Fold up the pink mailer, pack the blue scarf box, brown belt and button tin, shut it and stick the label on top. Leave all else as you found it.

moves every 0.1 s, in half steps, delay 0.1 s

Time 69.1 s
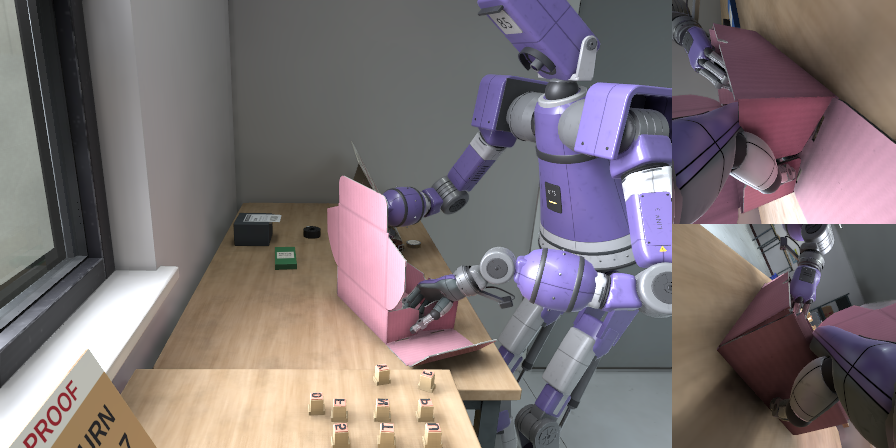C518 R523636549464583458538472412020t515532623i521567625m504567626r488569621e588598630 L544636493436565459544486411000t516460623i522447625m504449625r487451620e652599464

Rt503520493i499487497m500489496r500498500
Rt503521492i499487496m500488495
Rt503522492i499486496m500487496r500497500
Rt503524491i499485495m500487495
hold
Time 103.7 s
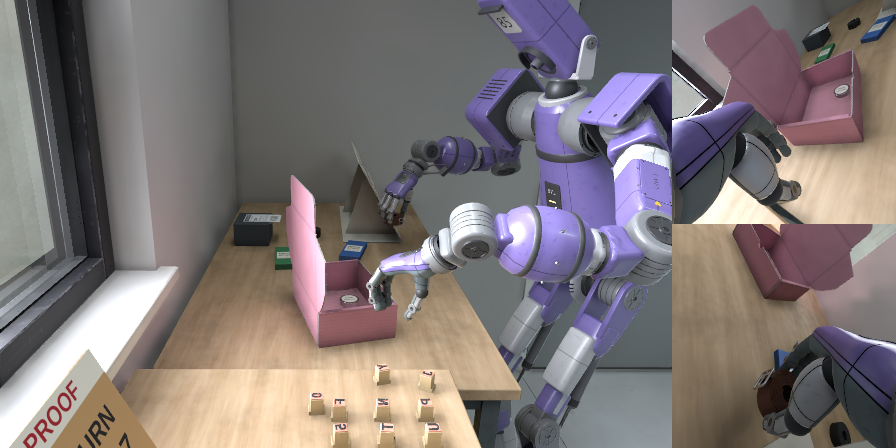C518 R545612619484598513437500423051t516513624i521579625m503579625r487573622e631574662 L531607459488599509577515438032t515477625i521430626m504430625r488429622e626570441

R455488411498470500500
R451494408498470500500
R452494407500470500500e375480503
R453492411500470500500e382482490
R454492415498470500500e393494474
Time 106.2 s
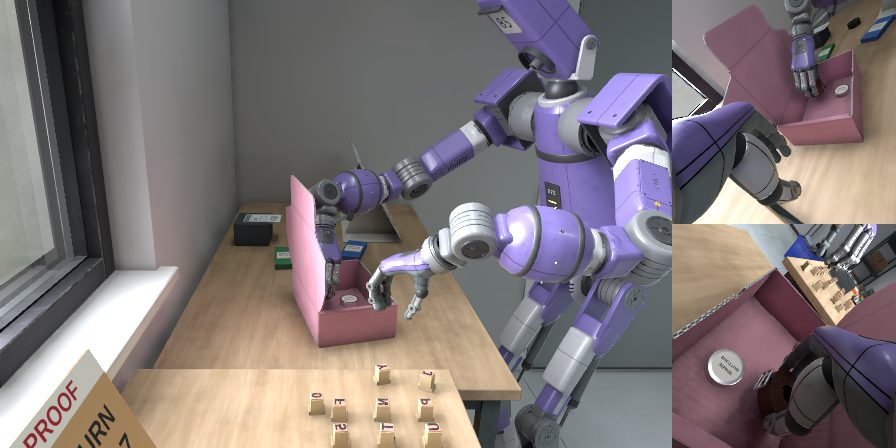C518 R495633526481598494528500404051t515512624i521579625m503579625r487573621e554579593 L531607459488599509577515438032t515477625i521430626m504430625r488429622e626570441

R500524500t500505500i500497500m500498500
Rt500499500i500501500m500501500r500501500
hold
Rt500499500i500502500m500502500r500502500
Rt500498500i500502500m500502500r500503500
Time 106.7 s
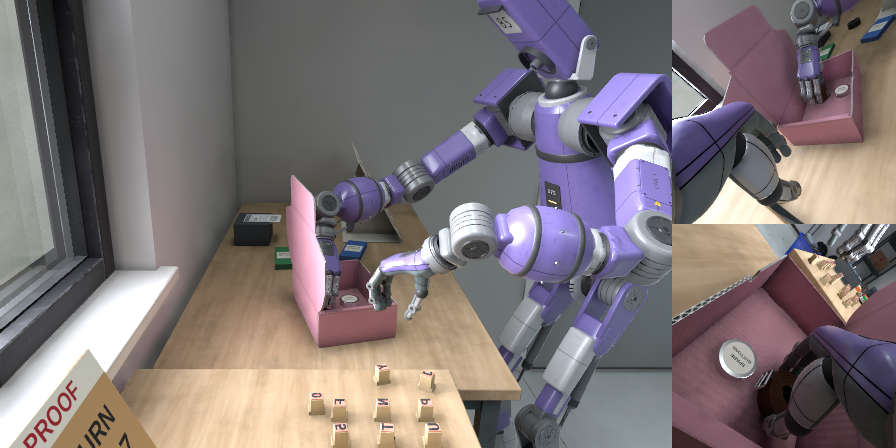C518 R495636526481598494528500404055t515510624i521581625m504581626r487574621e554579592 L531607459488599509577515438032t515477625i521430626m504430625r488429622e626570441

Rt500496500i500505500m500505500r500506500
Rt500492500i500509500m500509500r500515500
Rt500494500r500514500
hold
hold
hold
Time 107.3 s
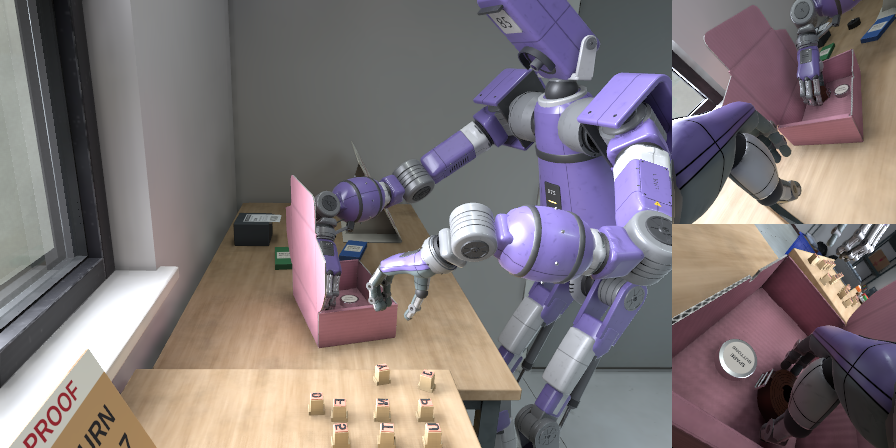C518 R495636526481598494528500404072t515503624i521590626m503590626r487590621e554579592 L531607459488599509577515438032t515477625i521430626m504430625r488429622e626570441

hold
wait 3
R500458500
R500418500
R500400502
R501408504502502500500t500497500i500503500m501503500r500504500
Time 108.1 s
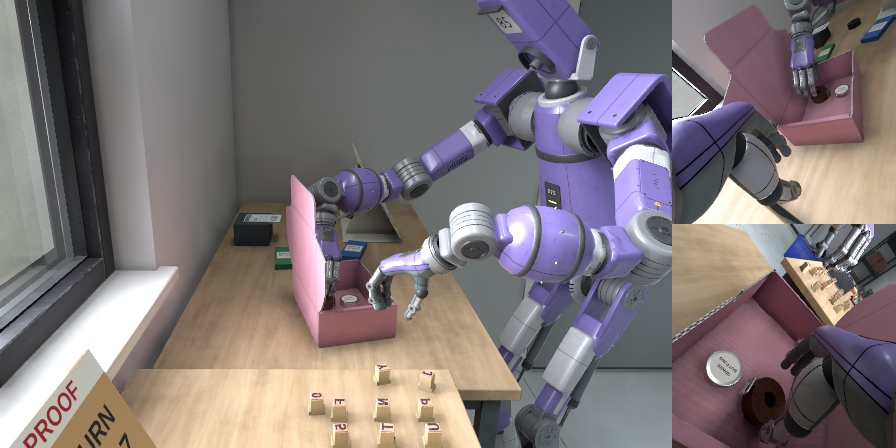C518 R495622526480598494528500404072t515503624i521590626m503590626r487590621e552577596 L531607459488599509577515438032t515477625i521430626m504430625r488429622e626570441

R504422511502508500500t500494500i500507500m501507500r500507500
R506438522500516500500
R510456531500522500500
R514470540500528500500
R517482548502534500500
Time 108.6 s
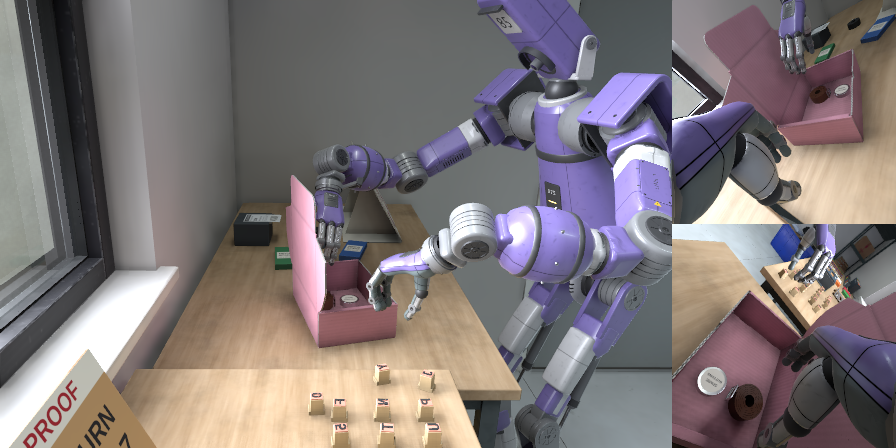C518 R497607533479598498512501401085t515497624i521597626m504597626r487597621e553577607 L531607459488599509577515438032t515477625i521430626m504430625r488429622e626570441

R516490550502536500500
R516494552502536500500
R516494552502538500500
R518494555502538500500
R518494553502538502500
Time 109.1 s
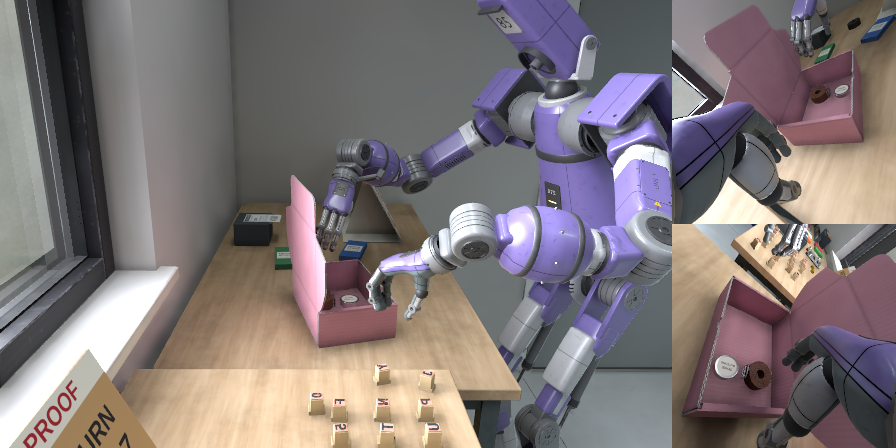C518 R502604548479597507477502403085t515497624i521597626m504597626r487597621e560581621 L531607459488599509577515438032t515477625i521430626m504430625r488429622e626570441

R518492555502538502500
R516492552502538500500
R516494552502538500500
R516494552502538500500
R516494552502538500500
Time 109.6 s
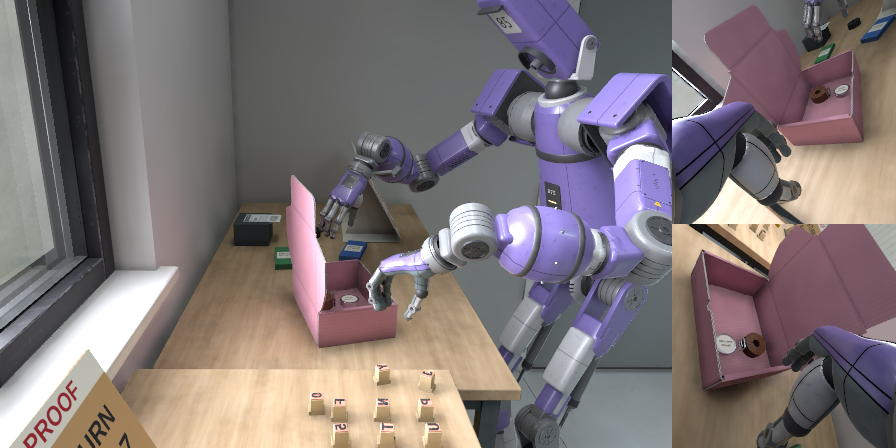C518 R507603562481597516444503417085t515497624i521597626m504597626r487597621e567582632 L531607459488599509577515438032t515477625i521430626m504430625r488429622e626570441

R516492554502538502500
R516494554502538502500
R518494555502538500500
R518494555502538500500
R516494552504538501500
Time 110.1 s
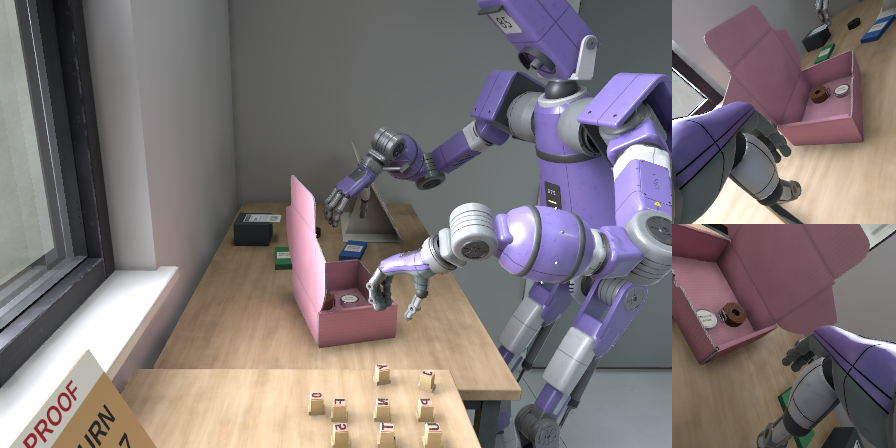C518 R511601577487597522418502442085t515497624i521597626m504597626r487597621e573582640 L531607459488599509577515438032t515477625i521430626m504430625r488429622e626570441

R514500554504538501500
R511506555502538500500
R511516555502538500500e522498523
R509524555502538500500
R505534554504538503500
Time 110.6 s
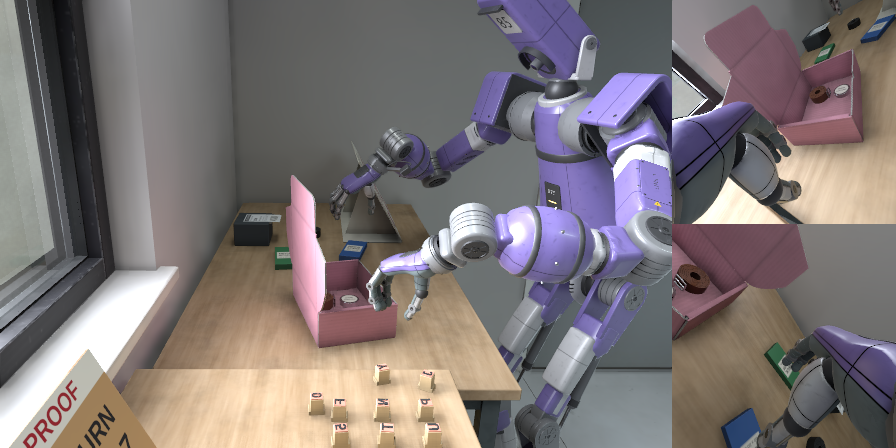C518 R515604594496596528402502479085t515497624i521597626m504597626r487597621e579582645 L531607459488599509577515438032t515477625i521430626m504430625r488429622e626570441

R503544556504538503500
R501550557502538500500
R499554557502538500500
R499558557502538500500
R500556551502534502500
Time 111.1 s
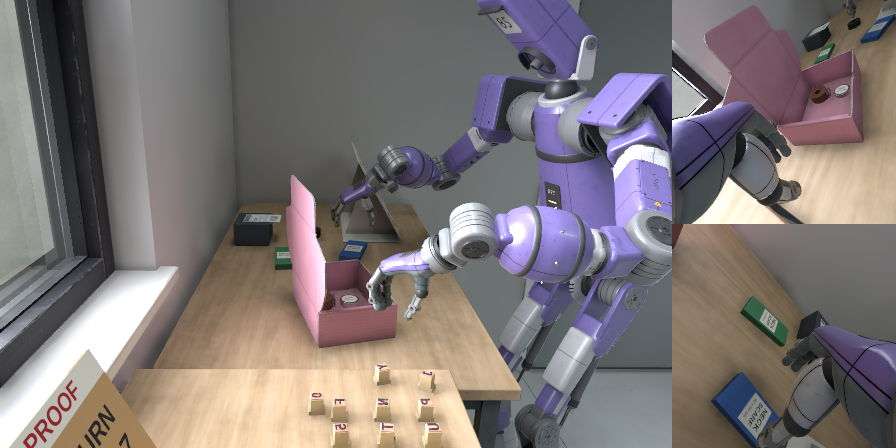C518 R515617608504596529401501511085t515497624i521597626m504597626r487597621e587585647 L531607459488599509577515438032t515477625i521430626m504430625r488429622e626570441

R501566537502524502500
R502568519502512500500
R501542506
R500514502
hold
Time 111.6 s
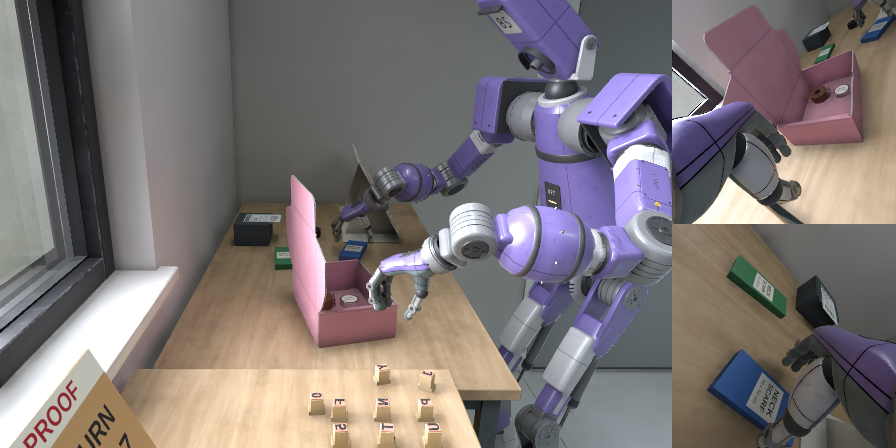C518 R516629613507595529403501523085t515497624i521597626m504597626r487597621e591589646 L531607459488599509577515438032t515477625i521430626m504430625r488429622e626570441

hold
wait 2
R500520500
R500538500
R500544498
R500536498e505504497
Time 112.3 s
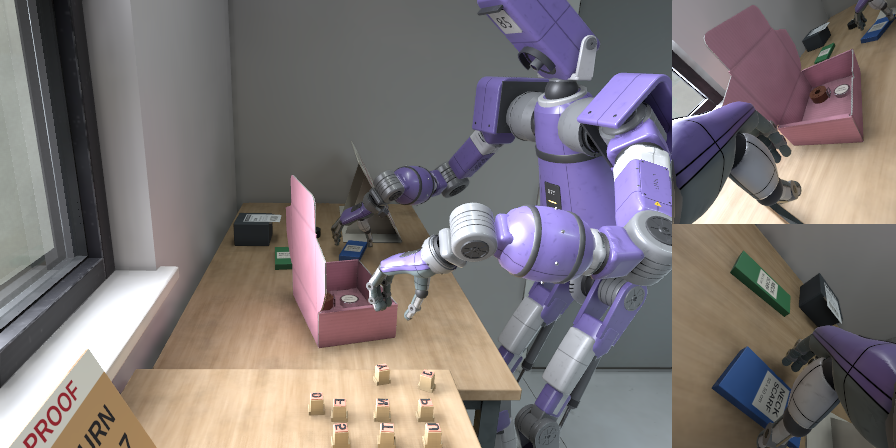C518 R516634613507595529403500523085t515497624i521597626m504597626r487597621e592590645 L531607459488599509577515438032t515477625i521430626m504430625r488429622e626570441

R500522500
hold
hold
Rt500503500i500498500m500498500r500496500
Rt500508500i500492500m500492500r500491500
Rt500512500i500488500m500489500r500487500
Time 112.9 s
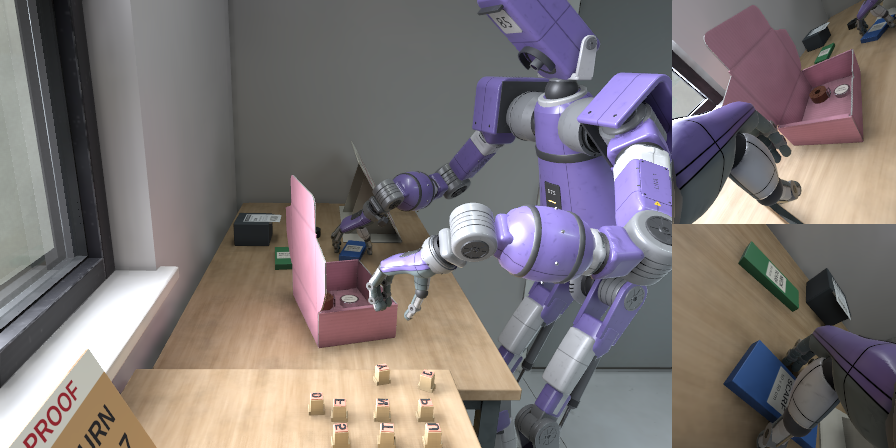C518 R516638613507595529403500522080t515500624i521595626m504595626r487593621e593590645 L531607459488599509577515438032t515477625i521430626m504430625r488429622e626570441

Rt500511500i500489500m500488500r500487500
Rt500511500i500488500m500488500r500488500
Rt500501500i500498500m500497500r500497500
R502502500t500504500i500498500r500499500
Rt500511499i500497500m500500499
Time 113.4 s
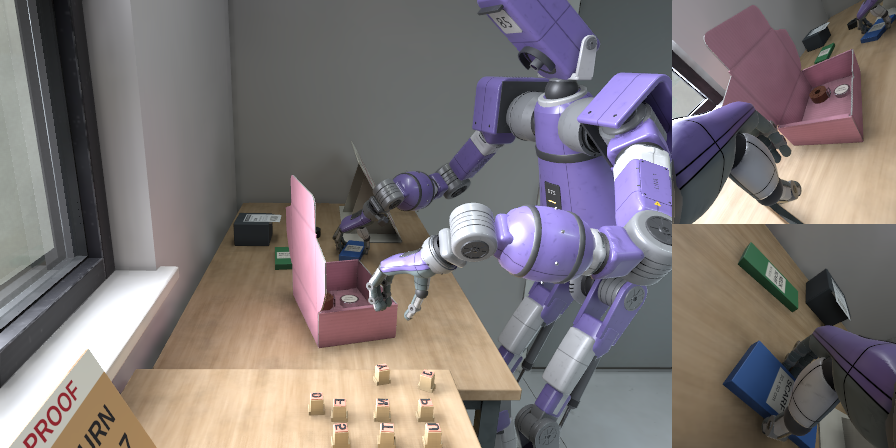C518 R516638613507595529403500522059t515509625i521584625m504584626r487580621e593590645 L531607459488599509577515438032t515477625i521430626m504430625r488429622e626570441

Rt500515499i500494500m500497499r501499500
Rt500513499i500493500m500496499r501498500
Rt500514499i500490499m500493499
hold
hold
Rr500498500
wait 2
R500482500
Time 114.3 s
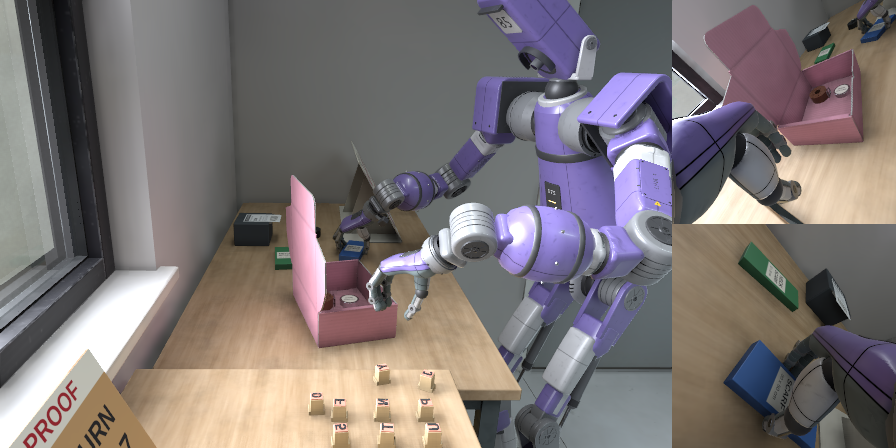C518 R516638613507595529403500522056t515512625i521583625m504583625r487580621e593590645 L531607459488599509577515438032t515477625i521430626m504430625r488429622e626570441

R500460500
R498434502
R498418498
R498412489500496500500
R498418477500492500500
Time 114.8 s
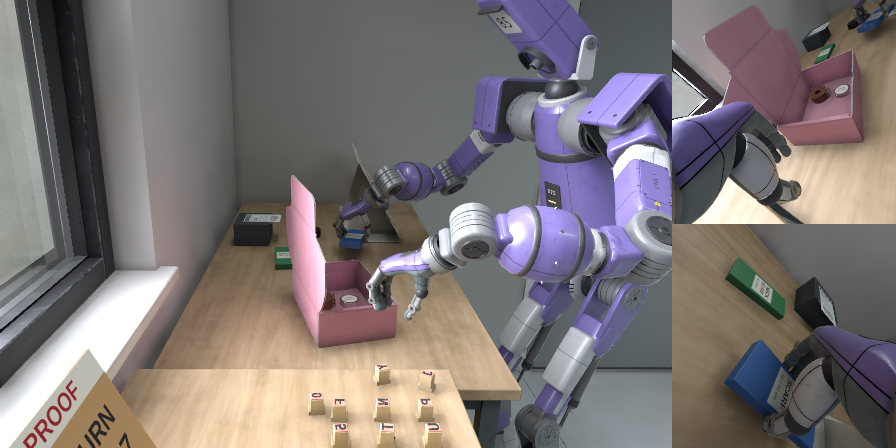C518 R516623613507595529402500522056t515512625i521583625m504583625r487580621e589587647 L531607459488599509577515438032t515477625i521430626m504430625r488429622e626570441

R499436455500484500500
R497454432500478500500
R496468409500472500500
R494478399500468500500e455508452
R495484395500466500500
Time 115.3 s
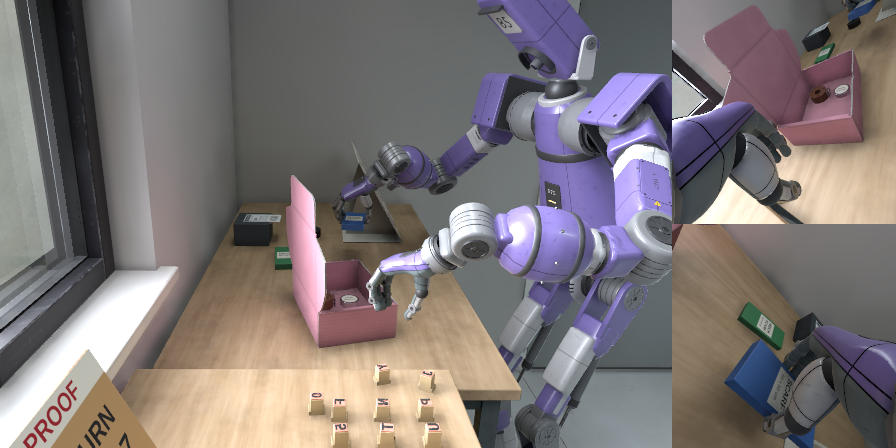C518 R515609596501595530400500503056t515512625i521583625m504583625r487580621e578587638 L531607459488599509577515438032t515477625i521430626m504430625r488429622e626570441

R497486395500466500500
R497484395500466500500
R496484397498466500500
R495488403498464500500
R497492416500464500500
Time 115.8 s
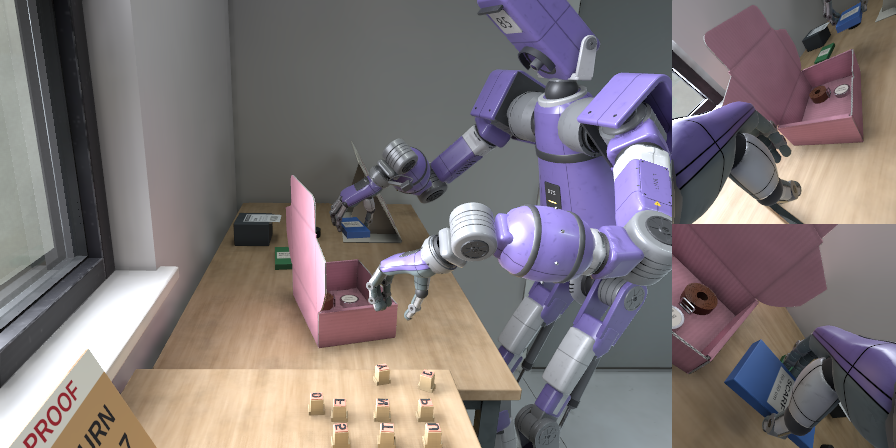C518 R513605567491595529404500471056t515512625i521583625m504583625r487580621e568589622 L531607459488599509577515438032t515477625i521430626m504430625r488429622e626570441

R497496424500464500500
R498498430498462500500
R497500442498464500500
R498504449498462500500
R499506453498462500500
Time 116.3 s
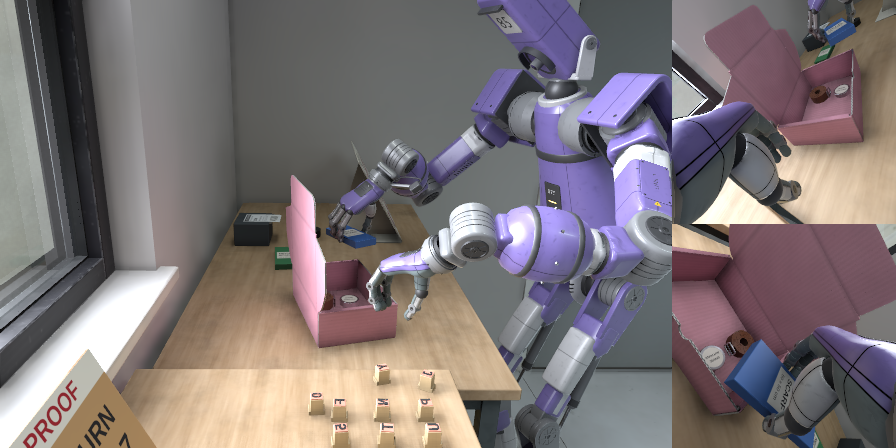C518 R512604548482595525420500440056t515512625i521583625m504583625r487580621e564588615 L531607459488599509577515438032t515477625i521430626m504430625r488429622e626570441

R499506453498462500500
R499504453500462500500
R499506453500462500500
R497506454498462500500
R497506454498462500500
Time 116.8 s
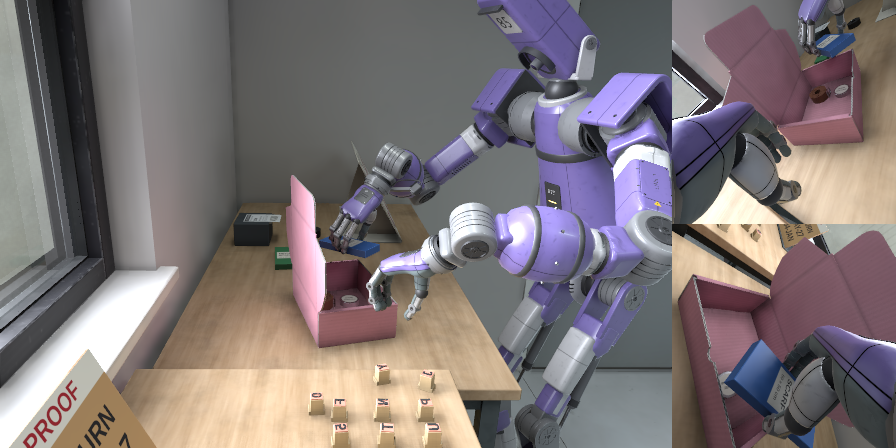C518 R512606535475595517446501416056t515512625i521583625m504583625r487580621e561586612 L531607459488599509577515438032t515477625i521430626m504430625r488429622e626570441

R499504453500462500500
R499504453500462500500
R497506453498462500500
R497506454498464500500
R499506455498462500500
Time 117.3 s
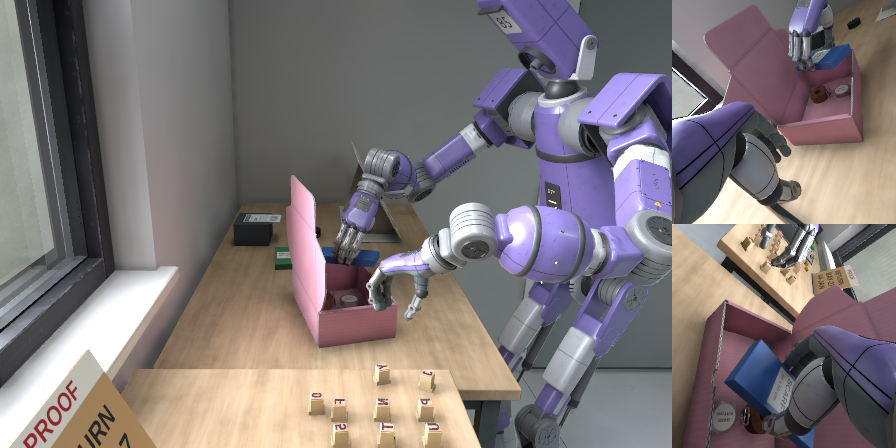C518 R511607522471596507479500402056t515512625i521583625m504583625r487580621e557583606 L531607459488599509577515438032t515477625i521430626m504430625r488429622e626570441

R499506455500462500500
R497506454500462500500
R497506454500462502500
R498514461498468500500
R497524465498472500500
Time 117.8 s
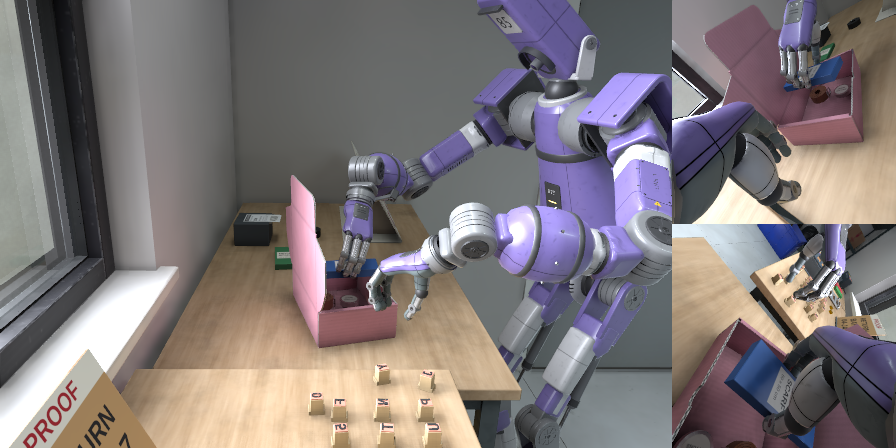C518 R510610508471596495517500401056t515512625i521583625m504583625r487580621e553579596 L531607459488599509577515438032t515477625i521430626m504430625r488429622e626570441

R497540475500480500500
R499554484500486500500
R502566492
R500574498500498502500
R500570500
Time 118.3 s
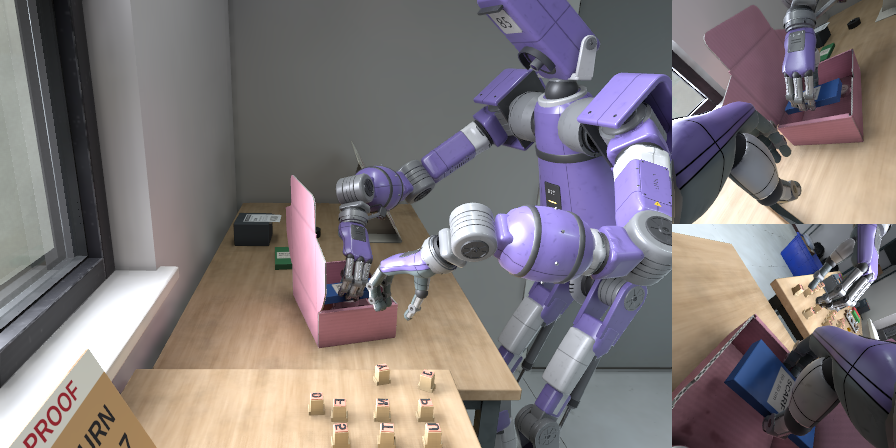C518 R510623504472596492528500404056t515512625i521583625m504583625r487580621e556581590 L531607459488599509577515438032t515477625i521430626m504430625r488429622e626570441

R500562500
R500552500
R502538500t500511499i500494500m500496500
R502522500t500504500i500498500m500499500
Rt500499500i500501500m500501500r500501500
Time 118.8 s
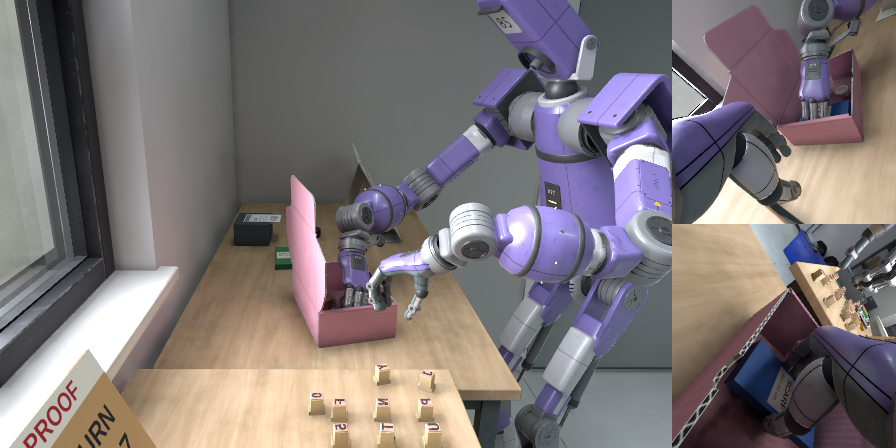C518 R510637504471595491528500404056t515511625i521583625m504583626r487579621e559585588 L531607459488599509577515438032t515477625i521430626m504430625r488429622e626570441

Rt500499500i500501500m500501500r500502500
Rt500498500i500502500m500502500r500503500
Rt500498500i500502500m500503500r500503500
Rt500494500i500506500m500506500r500508500
Ri500507500m500504500r500509500
Ri500508500m500503500r500507500
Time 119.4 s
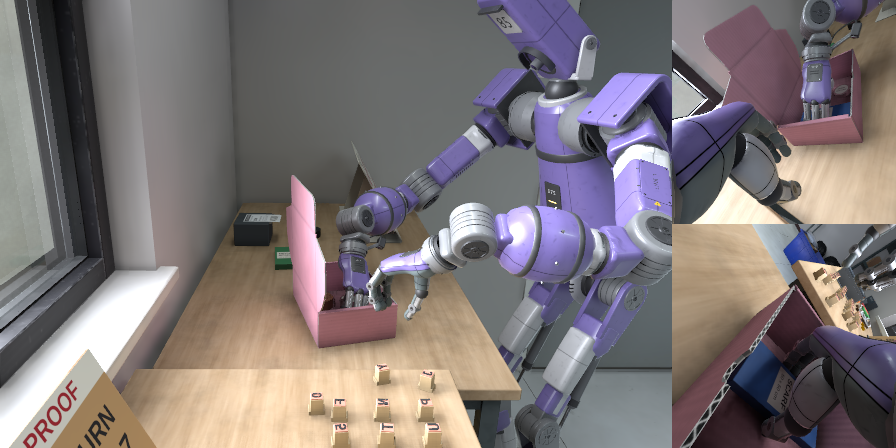C518 R510637504471595491528500404068t515505625i521588625m504589626r487588621e559585589 L531607459488599509577515438032t515477625i521430626m504430625r488429622e626570441

hold
Ri500504500
hold
Ri501501500
hold
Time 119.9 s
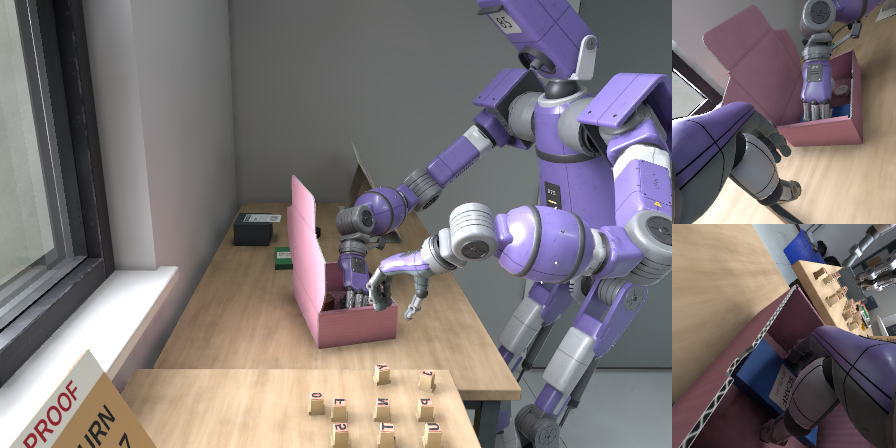C518 R510637504471595491528500404073t515503625i521593625m504590626r487590621e559585588 L531607459488599509577515438032t515477625i521430626m504430625r488429622e626570441

R500494500i501499500
R498462500i500498500
R498428500i500497500
R500410500e474470515
R500410500e473468511
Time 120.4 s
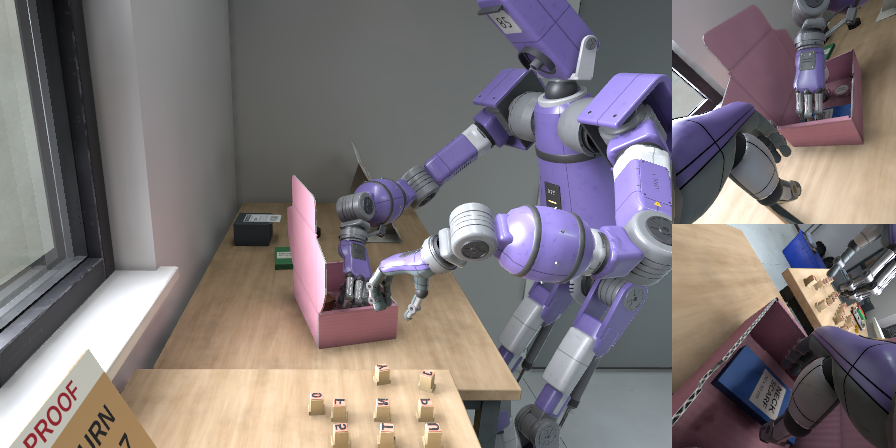C518 R510625504471595492528500404072t515503625i521591625m504590626r487591621e556581591 L531606459488599509577515438032t515477625i521430626m504430625r488429622e626570441

R500408500
R500416500
R500450500
hold
R500500500
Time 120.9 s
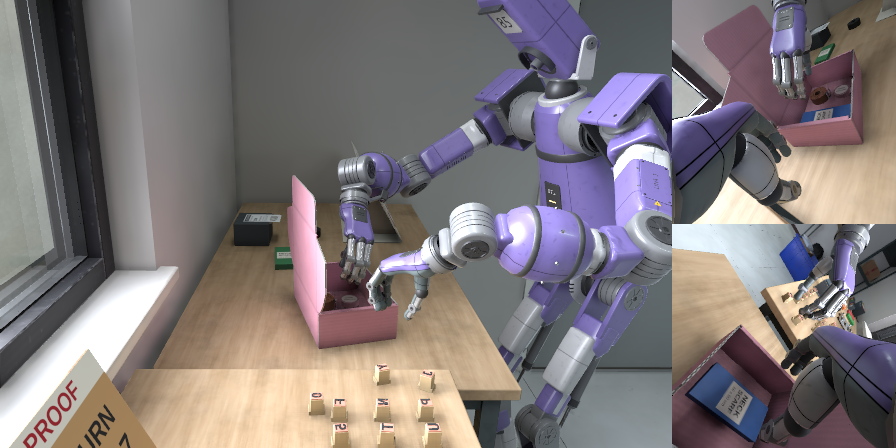C518 R510608504471595492528500404072t515503625i521590625m504590626r487591621e552576592 L531607459488599509577515438032t515477625i521430626m504430625r488429622e626570441

hold
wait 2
R502498523496512491500t500504500i500494500m500495500r500495500 L491486523502494502500t500502500i500498500m500498500r500498500
R503496547491526484500 L484470548503490507500
R504496562489532482500t500504500m500495500r500495500 L482464560504488509500
R504498560489532483500t500504500i500495500m500495500r500495500 L482466558505490507500
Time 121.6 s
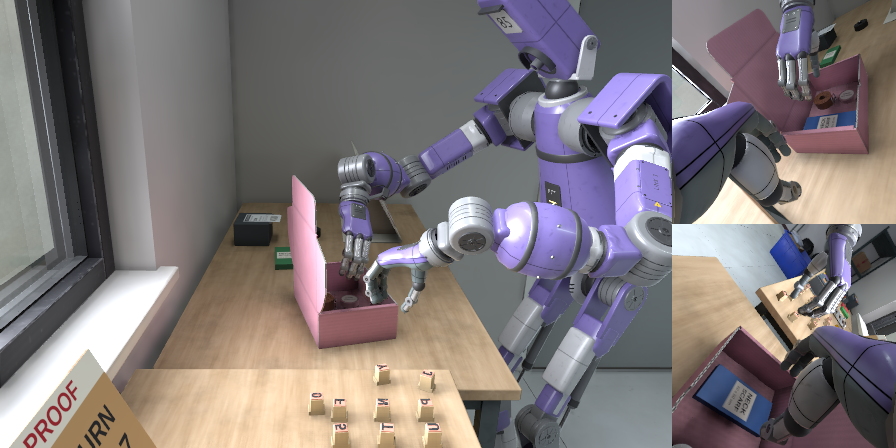C518 R510608511477597491516494401064t515506625i521585625m504586626r487586621e554579600 L528602465485598510580518442035t515478625i521428626m504428625r488428622e626570442

R504498560491532484500t500504500i500495500m500495500r500495500 L480466557505490507500
R505498558491532482500t500504500i500495500m500495500r500495500 L481466555504488509500
R505498558489532482500t500504500i500495500m500495500r500495500 L481466555504488509500
R504498560489532482500t500504500i500495500m500495500r500495500 L480464557505490507500
R504496560489532482500t500504500i500495500m500495500r500495500 L481464555505490507500
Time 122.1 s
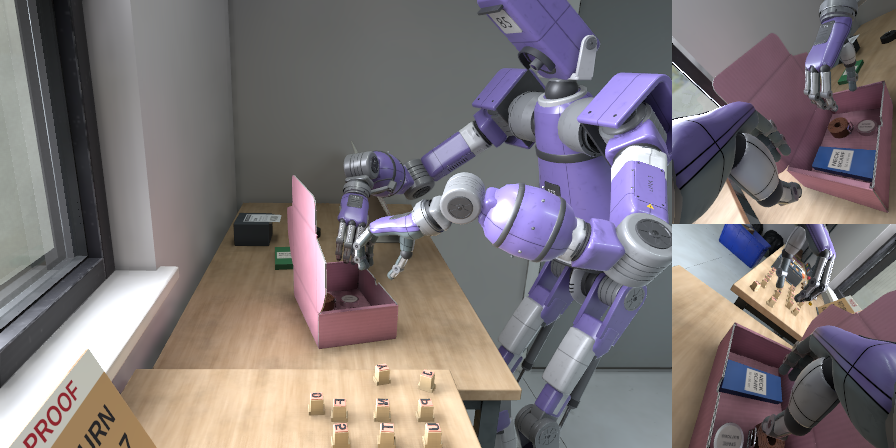C518 R512607527490598486484485403052t515512625i521578625m504579626r487579621e560584616 L523593481476596512584526452036t515479625i521428626m504428625r488427622e622572444

R505496558491532482500t500504500i500495500m500494500r500495500 L483466556504490509500
R505498558491530484500t500504500i500495500m500494500r500495500 L483466556504488509500
R505498558489530483500t500505500i500495500m500494500r500495500 L483466556505488507500
R504498560489532482500t500505500i500495500m500494500r500495500 L480466557505488507500
R505498556491532482500t500505500i500495500m500494500r500495500 L479464555504488509500
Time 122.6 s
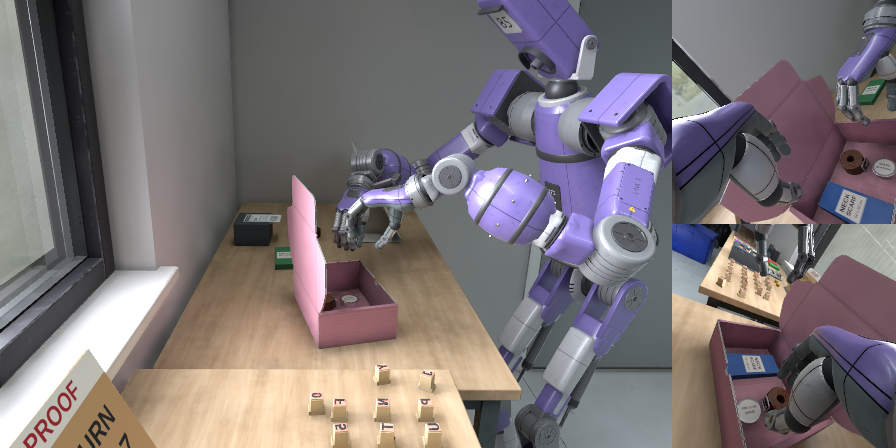C518 R514606542500598478453481414037t515518625i521571625m504570626r487572621e569585631 L517583496468594513586534462036t515479625i521428626m504428625r488427622e614575450

R505500546491532484500t500505500i500495500m500494500r500495500 L478464547504486511500
R507504538491532486500t500505500i500495500m500494500r500495500 L478464540504484513500
R507506524490532488500t500505500i500495500m500494500r500495500 L477464532503480513500
R508508512490532490500t500506500i500495500m499494500r500495500 L474462525503476515500
R509510498489532492500t500506500i500495500m499494500r500495500 L471462514500474518500
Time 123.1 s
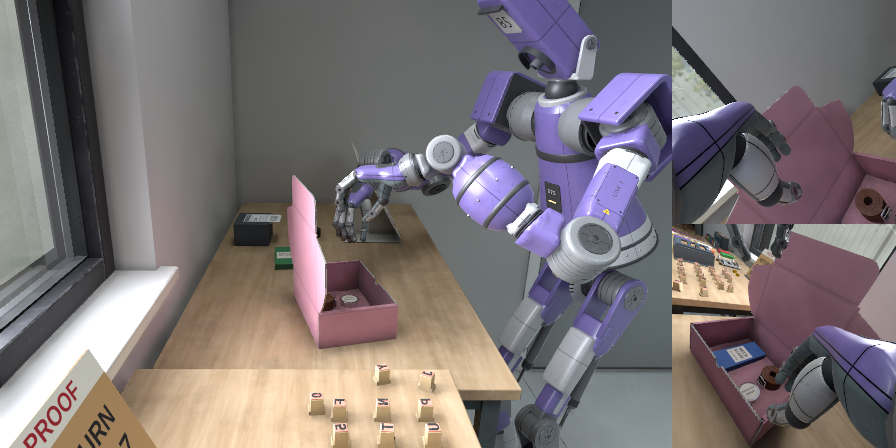C518 R516606552506595468427482434022t515525625i521563625m504561626r487564621e578588638 L511573507456589510587545478036t515479625i521428626m504428625r488427622e606578459

R508514489491530492500t500506500i500495500m500494500r500495500 L470462506500472520500
R509514484491530494500t500506500i500495500m500494500r500495500 L469460504502468521500
R508516481491532494500t500506500i500495500m500494500r500495500 L469462502502468521500
R508516481491532494500t500506500i500495500r500495500 L467462501500468520500e469504543
R508516481493528496500t500506500i500494500r500495500 L461466500500468518500
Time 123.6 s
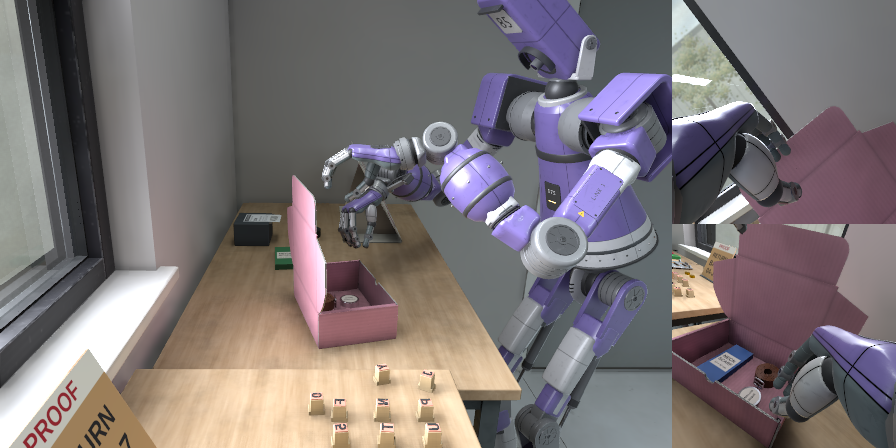C518 R518610548500591458409482463003t516535625i521555626m504551626r487556622e586597631 L501561508438579495579562504036t515479625i521428626m504428625r488427622e598580471

R507520487495520497500t499506500r500495500 L446476493499470516500e465490540
R506524491496512497500t499506500 L435490487499474516500e466476526
R503526496t500503499i499497499m500499499 L442510486498482512500e476482516
R500524498t501508497i499495498m500498498 L457528489498488508500e491498516
R500518500t501512495i499492497m501497498 L478542496
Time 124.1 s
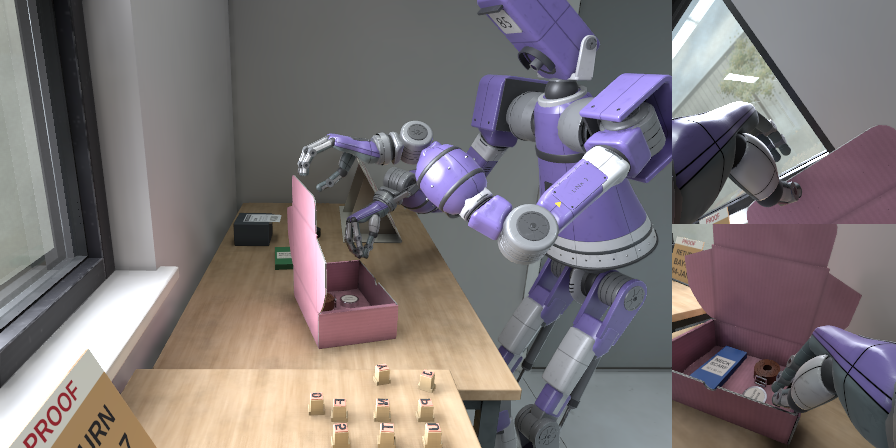C518 R519616546497589455405483473000t515540624i521551626m504550625r487551621e592601627 L486561505432571481568570519036t515479625i521428626m504428625r488427622e591577478

R500514500t501509497i500495498m501498499 L494546499
R502514500500500500500t501503499i500497499m501500500 L500534498
hold
hold
Rm499499500 Lt500496500i500503500m500503500r500503500
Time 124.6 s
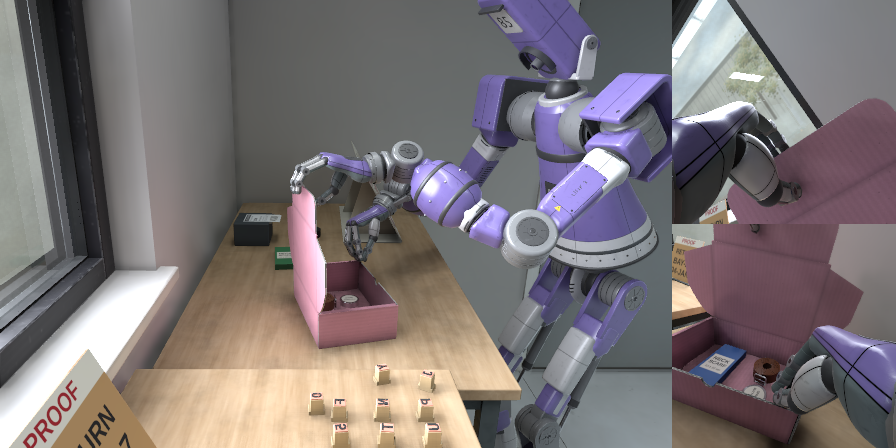C518 R519617546496589455406482473000t515541624i521551626m505550625r488549620e592601627 L486567505432571481568571519036t515479625i521428626m504428625r488427622e593580479

Lt500494500i500506500m500505500r500505500
Lt500494500m500505500r500505500
Ri500497499 Lt500495500i500506500m500505500r500505500
Lt500495500i500506500m500505500r500505500
Lt500495500i500506500m500505500r500505500
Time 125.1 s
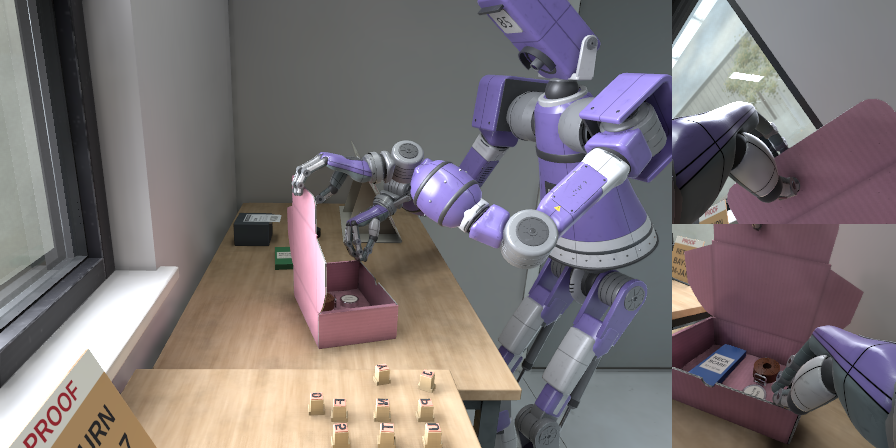C518 R519617546496589455406481473000t515541624i522551626m504549625r488549620e592601627 L486567505432571481568571519021t515472625i521436626m504435626r488434622e593580479

Lt500495500i500506500m500505500r500505500
Lt500495500i500506500m500506500r500505500
Lt500495500i500506500m500506500r500505500
Ri499497499 Lt500500499i500501500m500506500r500505500
Lt500500499i500501499m500506500r500505500
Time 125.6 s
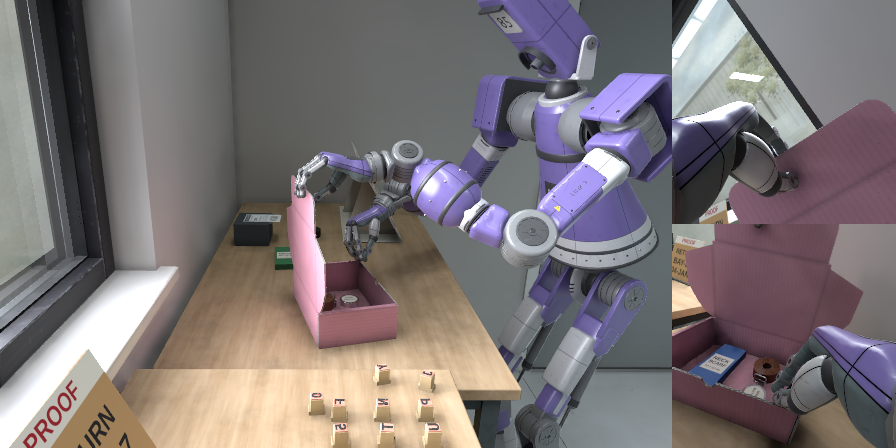C518 R519617546496589455406481473000t515541624i522551626m504549625r488550620e592601627 L486567505432571481568571519011t515468625i521441627m504443626r488442622e593580479

Lm500506500r500505500
Lt500494499i500505499m500501499r500507500
Lt501486496i499509497m500501498r500502499
Lt502478493i499513496m500503497r500504498
Lt502477491i499513495m500504497r500505498
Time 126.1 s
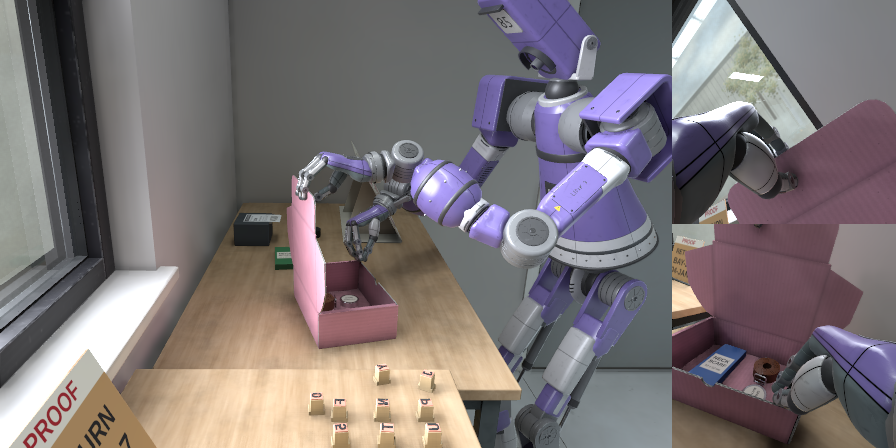C518 R519617546496589455406481473000t515541624i521551626m504549625r488550620e592601627 L486567505432571481568571519004t515465624i521445625m504447624r487446622e593580479

Lt502479493r500504498
Lm501504498r501504498
Lr501505498
Li500510497r501504498
hold
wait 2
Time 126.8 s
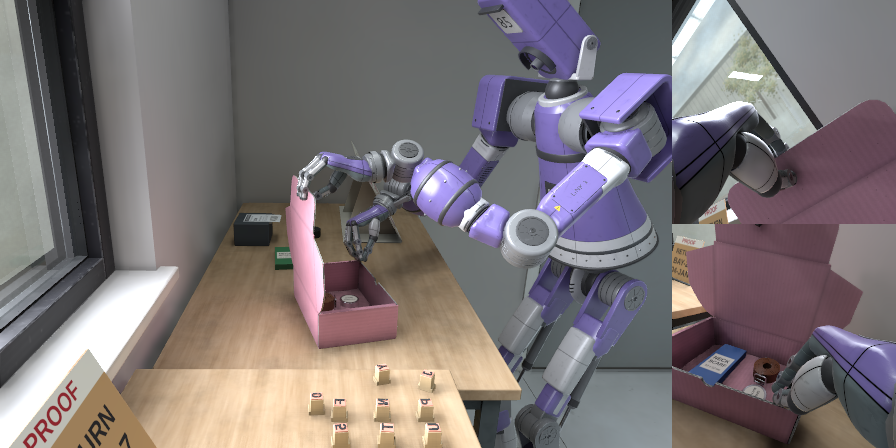C518 R519617546496589455406482473000t515541624i521551626m504549625r488550620e592601627 L486567505432571481568570520003t515465624i522446625m505447624r487446622e593580479

hold
L496502499
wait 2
Rt500503499
Ri500498499
L500502500497498504500t503477490i498513494r501505498
Ri500498499 L515508505495498515500t503475489i498514494m500505498r501506497
L531518510491500527500t503474489i498514494
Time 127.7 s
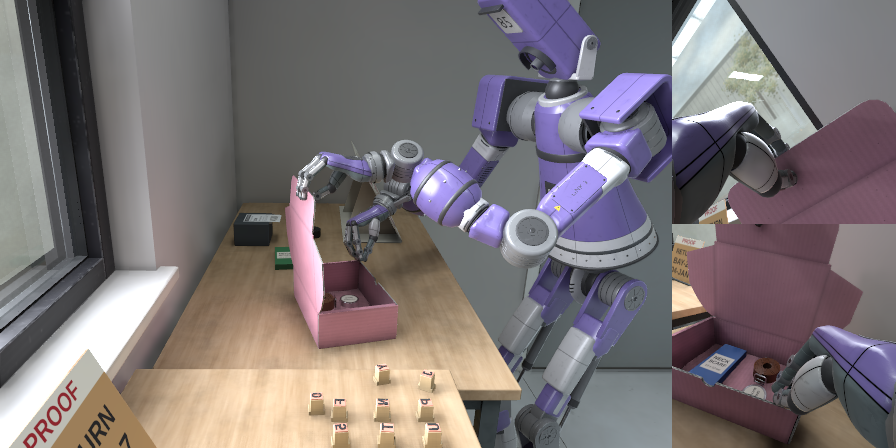C518 R519617546496589455406482473000t515541624i521551626m504549625r488550620e592601627 L486567505431570480567572520002t515465624i521446625m505447624r488446622e594582479

L537526510489500533500
L533534509491498535500e553548502
Rt501504499i499497499 L525542507491498535500
L519548506489500534500t503479491m500506496r501507496
L514552503489500533500t503482492i500514494m500508496r501508496
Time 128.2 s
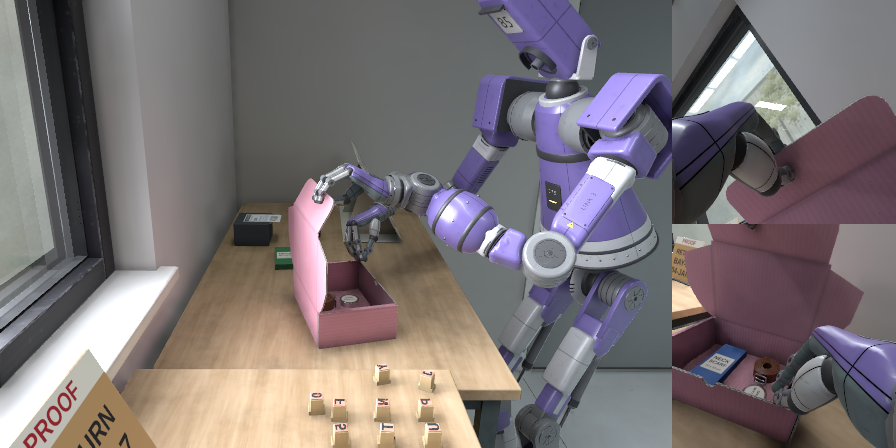C518 R519617546495589455406481473000t515541624i521551626m504549625r488550621e592601627 L495572507412541474539591511000t515458622i520446625m504446625r487444622e607593480

L510556502491500533500
L506560501491500533500
L500562502492500531500t501484493i498515493r501507497
L488564498493500525500
L482560496494500517500t501486494i498510495m500506497r501503498
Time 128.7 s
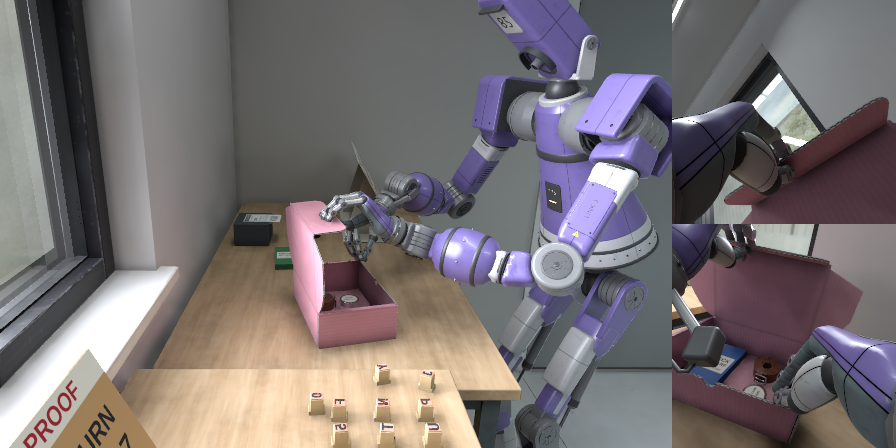C518 R519617546495589455406481473000t515541624i521551626m504549625r488550621e592601627 L496584507405511472510599503000t516461623i522447624m504446625r488448620e609596483

L492538500t500494498i499503499m500503499r500501500
Rt501503499i500497499 L507520504503502495500t500499500i500501500m500502500r500499500
L515504505504502489500t501500500i500501500m501502499
R502510500 L517496506505500487500t501501499i500501499m501502498r500499499
R502506500 L521486506506500483500t500501499i500500499m500501498r500498499
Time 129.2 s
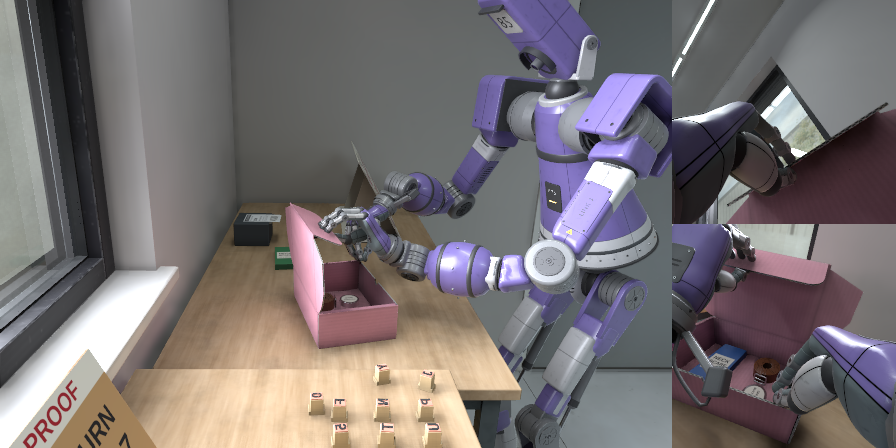C518 R519617546496589455406482473000t515541624i521551626m504549625r488550621e592601627 L498586508405511472511599503005t516463623i522443626m504442626r488445621e611597483

R500502500 L525480509506500479500t500505500i500495499m500495499r500492500
R500494500 L531472510508500473500t499513501i500488499m500490499r500487501
R500484502m501500500r500501501 L537466508510500469500t499515502i499483499m500483499e533514497
R494470507t501498500i500503500m500506500r500506501 L543462500513502468500i499484499m500484499r500489501
R487462514t500488501i500511501m500514501r500511500 L544466493513504466500i499494501m500491500
